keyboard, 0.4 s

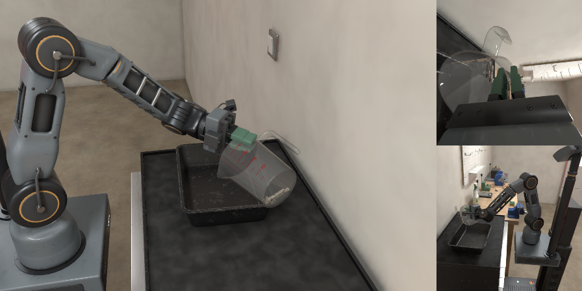R 71 457 777, 89 13 -44, 10 -99 -9, 10. Camera 662, 0 51 86, 100 0 0

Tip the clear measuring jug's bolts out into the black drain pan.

> a20 f15 w29 k12 q5 l2 x9
